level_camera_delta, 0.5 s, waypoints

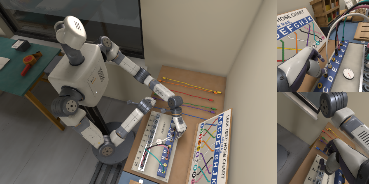R -28 1088 646, -3 100 1, 29 0 96, 13, tips 17 27 106, 17 67 108, 7 43 74, -10 40 66, -21 39 59. L 135 1114 450, -27 92 -28, -51 11 86, 11, tips 15 -28 124, 15 -65 125, 6 -43 71, -10 -41 63, -22 -39 60. Base. Camera 1203, -7 81 58, 100 8 0

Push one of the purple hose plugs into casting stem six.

R500501500500500500501t500500500i500500500m500500500r500500500l500500499 L571459597509508506499t500499500i500500500m500500503r500501502l500500500 B500500500
